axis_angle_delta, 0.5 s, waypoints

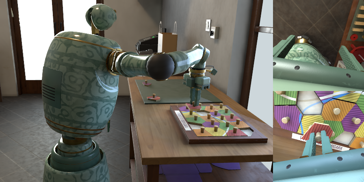R 305 -497 889, 1 0 -100, -19 -98 -1, 14. L 348 255 491, -1 0 -100, 65 -76 0, 110. Base. Camera -627 -1061 1243, 68 68 -28, 71 -71 2

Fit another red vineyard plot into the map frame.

right position: -7.5 -6.4 -0.8; rotation: -0.14 0.69 -0.71 0.7; gripper: 0.0
